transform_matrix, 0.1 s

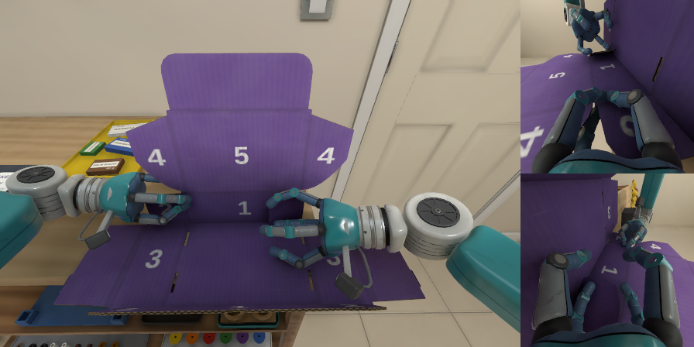R 374 -24 54, 20 94 -28, 74 4 67, 60, tips 0 -37 123, 36 0 123, 0 36 123, -36 0 123. L 428 136 62, 12 -97 -20, -73 5 -68, 1, tips 0 8 121, 8 0 122, 0 -7 122, -6 0 123. Base. Head 0 40. Camera 160 0 350, 76 0 -64, 0 -100 0
right matrix: -0.641 0.741 0.201 0.374 0.345 0.044 0.938 -0.024 0.685 0.670 -0.284 0.054; gripper: 0.060; thumb: 0.000 -0.037 0.123; index: 0.036 0.000 0.123; middle: 0.000 0.036 0.123; ring: -0.036 0.000 0.123
left matrix: -0.673 -0.730 0.124 0.428 -0.234 0.051 -0.971 0.136 0.702 -0.682 -0.205 0.062; gripper: 0.001; thumb: 0.000 0.008 0.121; index: 0.008 0.000 0.122; middle: 0.000 -0.007 0.122; ring: -0.006 0.000 0.123
base: 0.000 0.000 0.000
head: 0.001 0.701

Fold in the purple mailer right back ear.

right matrix: -0.641 0.741 0.201 0.375 0.346 0.045 0.937 -0.023 0.685 0.670 -0.286 0.053; gripper: 0.059; ring: -0.038 0.000 0.124
left matrix: -0.672 -0.729 0.129 0.427 -0.248 0.057 -0.967 0.136 0.698 -0.682 -0.219 0.057; gripper: 0.000; thumb: -0.001 -0.012 0.107; index: -0.025 -0.003 0.094; middle: -0.001 0.029 0.084; ring: 0.031 -0.002 0.083
